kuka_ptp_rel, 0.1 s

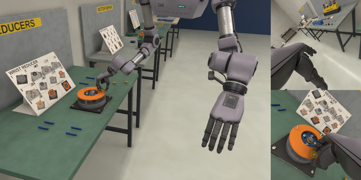R joints -21 -5 94 -45 -64 84, 290 -332 95, -1 -1 -100, 35 -94 0, 22, tips 14 27 124, 22 68 125, 5 60 124, -12 43 55, -28 40 51. L joints 22 23 86 23 -72 -2, 591 424 299, 0 0 -100, -100 0 0, 96, tips 15 12 123, 26 -105 124, 5 -106 125, -16 -106 122, -40 -102 103. Torso joints 732. Base. Camera 1125 490 692, -73 -50 -46, -57 82 3

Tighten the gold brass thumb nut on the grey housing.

R: PTP_REL {A1 -1.60, A2 0.88, A3 1.32, A4 1.65, A5 3.35, A6 -4.61}
R: GRIP(34.2)
R: SET_middle({middle_x 0.0, middle_y 3.4, middle_z -0.2})
R: SET_ring({ring_x 0.0, ring_y 0.0, ring_z 2.0})
R: SET_little({little_x 1.0, little_y -1.0, little_z 3.0})
L: PTP_REL {A1 -0.30, A2 0.03, A3 0.28, A4 0.02, A5 -0.03, A6 0.12}
